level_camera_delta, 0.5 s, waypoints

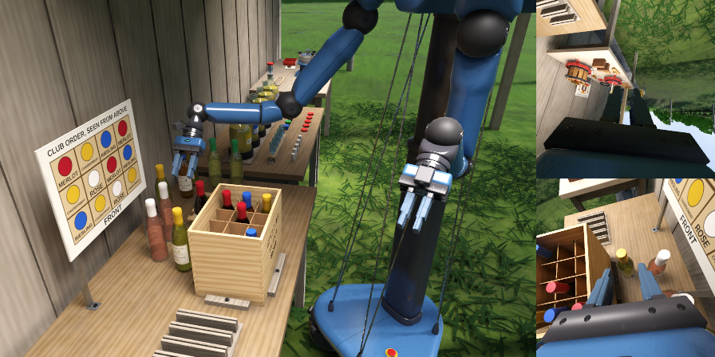R -292 597 1160, -19 71 -68, -96 0 27, 44. L 283 469 671, -45 62 -64, 82 1 -57, 20. Base. Camera 922, -1 47 88, 100 2 0

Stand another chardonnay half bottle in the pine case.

R500500500500499499500 L500500500500501499500 B514457593
